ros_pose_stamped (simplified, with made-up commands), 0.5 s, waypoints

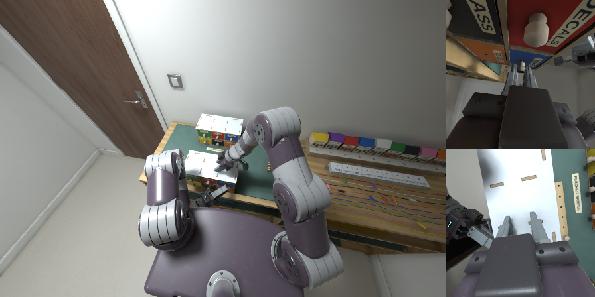R 392 120 176, -1 51 -86, 100 0 -1, 40. L 295 66 112, 71 -71 0, 0 0 100, 16. Base. Camera 11 16 869, 58 12 -81, 20 -98 0
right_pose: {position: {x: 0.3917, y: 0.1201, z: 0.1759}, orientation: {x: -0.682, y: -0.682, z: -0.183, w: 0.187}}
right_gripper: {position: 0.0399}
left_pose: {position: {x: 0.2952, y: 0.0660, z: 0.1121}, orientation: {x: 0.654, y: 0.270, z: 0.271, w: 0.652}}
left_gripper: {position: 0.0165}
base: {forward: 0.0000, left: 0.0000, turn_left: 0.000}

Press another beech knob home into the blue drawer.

right_pose: {position: {x: 0.3912, y: 0.1199, z: 0.1644}, orientation: {x: -0.682, y: -0.685, z: -0.180, w: 0.181}}
right_gripper: {position: 0.0401}
left_pose: {position: {x: 0.3022, y: 0.0661, z: 0.1122}, orientation: {x: 0.654, y: 0.270, z: 0.271, w: 0.652}}
left_gripper: {position: 0.0000}
